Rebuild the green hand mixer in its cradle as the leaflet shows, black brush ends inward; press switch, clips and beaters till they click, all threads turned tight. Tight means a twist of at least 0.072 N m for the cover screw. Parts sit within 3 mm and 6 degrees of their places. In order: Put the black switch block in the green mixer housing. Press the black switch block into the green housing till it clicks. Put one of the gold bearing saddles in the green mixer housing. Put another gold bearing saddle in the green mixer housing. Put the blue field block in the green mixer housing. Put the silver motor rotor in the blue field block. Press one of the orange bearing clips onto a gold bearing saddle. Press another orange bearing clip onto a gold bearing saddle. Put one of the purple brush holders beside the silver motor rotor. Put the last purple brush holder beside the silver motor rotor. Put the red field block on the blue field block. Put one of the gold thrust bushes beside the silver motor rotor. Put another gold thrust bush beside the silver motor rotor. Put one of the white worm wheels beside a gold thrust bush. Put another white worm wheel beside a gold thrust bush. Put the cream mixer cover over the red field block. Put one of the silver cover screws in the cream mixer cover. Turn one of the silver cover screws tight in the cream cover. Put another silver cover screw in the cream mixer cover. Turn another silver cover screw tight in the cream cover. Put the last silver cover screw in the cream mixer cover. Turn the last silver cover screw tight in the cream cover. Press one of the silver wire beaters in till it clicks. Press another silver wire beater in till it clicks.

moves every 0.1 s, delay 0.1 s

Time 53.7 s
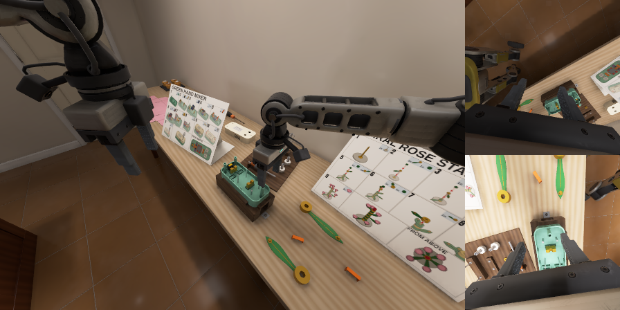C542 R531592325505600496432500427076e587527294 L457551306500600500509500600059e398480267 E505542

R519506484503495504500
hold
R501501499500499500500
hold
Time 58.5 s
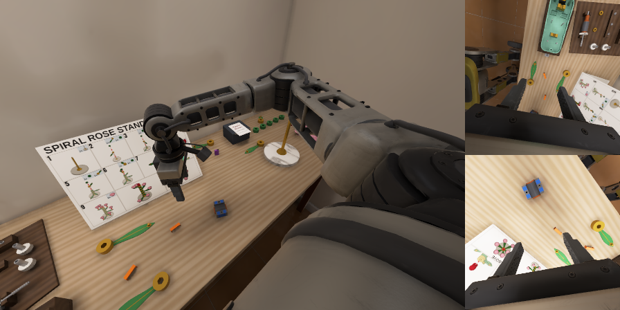C542 R464594320500600500509500400076e533529340 L416551253500600500437500577059e401480185 E460542

R542526506500492500500
R549532507500491500500
R548537507500491500500
R540541506500492500500
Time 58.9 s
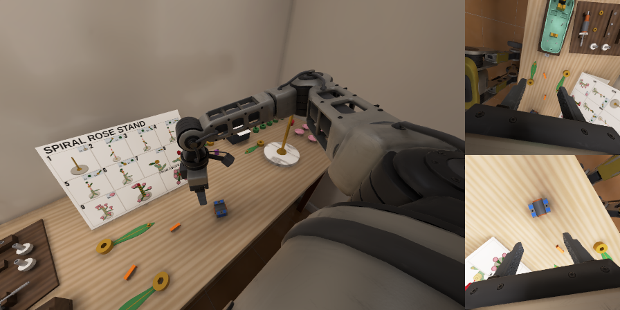C542 R480604323500600500520500402076e548533341 L416551253500600500437500577059e401480185 E460542

R524539503500495499500
R508533501
R500519500
R499507500
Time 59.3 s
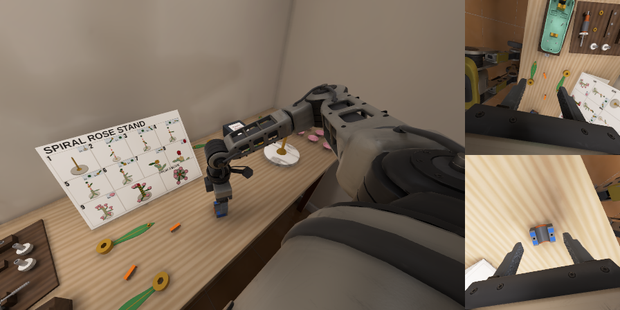C542 R491620324500600500528500404076e557539339 L416551253500600500437500577059e401480185 E460542

R500500500
hold
R500501500
R499509500e496500501
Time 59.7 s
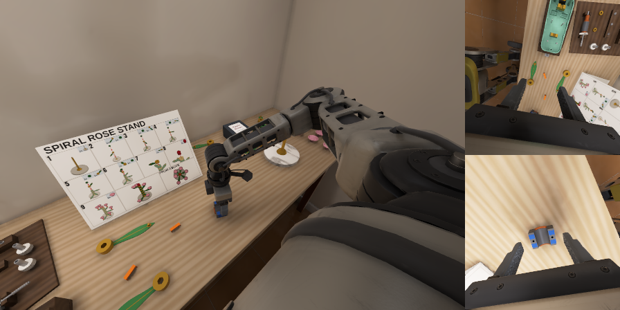C542 R491622324500600500528500404076e556540339 L416551253500600500437500577059e401480185 E460542

R499517500
R499518501
R500515500
R500509500
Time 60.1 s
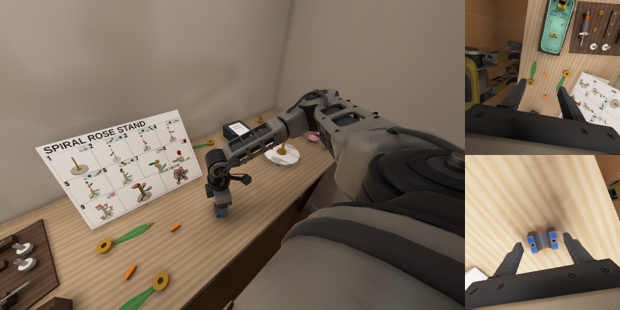C542 R491627324500600500528500404076e554542339 L416551253500600500437500577059e401480185 E460542

R500503500
hold
R500500500500500500460
R500500500500500500460
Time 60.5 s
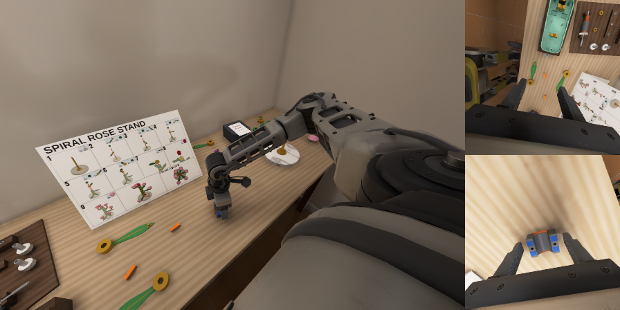C542 R491630324500600500528500404076e553543339 L416551253500600500437500577059e401480185 E460542

R500500500500500500460
R500500500500500500490
R500500500500500500490
R500500500500500500490
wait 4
R500487500
